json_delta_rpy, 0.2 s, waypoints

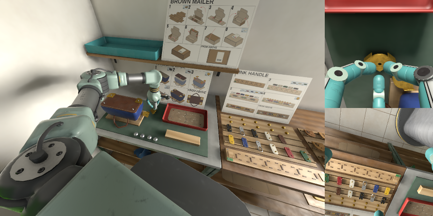R 329 -348 1117, 0 0 -100, 0 100 0, 142, tips 0 -82 147, 71 41 147, -71 41 147. L 526 362 857, -2 7 -100, -71 -70 -4, 13, tips 0 16 145, 11 -7 144, -12 -7 144. Base. Camera 95 41 1406, 59 35 -72, 50 -86 0

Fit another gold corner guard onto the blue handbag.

{"right": {"position": {"x": -0.1, "y": 0.0, "z": 0.0}, "rotation": {"roll": 0.1, "pitch": 0.0, "yaw": 0.0}}, "left": {"position": {"x": -0.4, "y": 0.1, "z": -1.6}, "rotation": {"roll": -0.1, "pitch": 0.0, "yaw": 0.1}, "grip": 0.16, "thumb": {"thumb_x": 0.0, "thumb_y": 3.2, "thumb_z": 1.5}, "index": {"index_x": 4.8, "index_y": -3.1, "index_z": 2.2}, "middle": {"middle_x": -4.8, "middle_y": -2.5, "middle_z": 2.1}}}
